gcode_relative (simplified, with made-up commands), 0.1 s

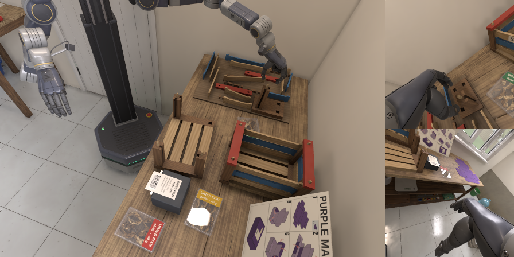R 358 -234 194, 0 0 -100, 100 0 0, 96, tips 15 -12 123, 21 106 124, 4 106 125, -13 107 122, -28 104 102. L 556 620 211, 0 -1 -100, -69 -73 1, 49, tips 15 -15 124, 24 -79 125, 7 -79 125, -10 -40 66, -21 -39 59. Base. Camera 1102 -83 826, -54 31 -78, 43 90 6

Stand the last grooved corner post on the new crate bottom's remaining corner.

T2 G91 G1 X0.0 Y0.0 Z0.0 A0.0 B0.0 C0.0 S49.7
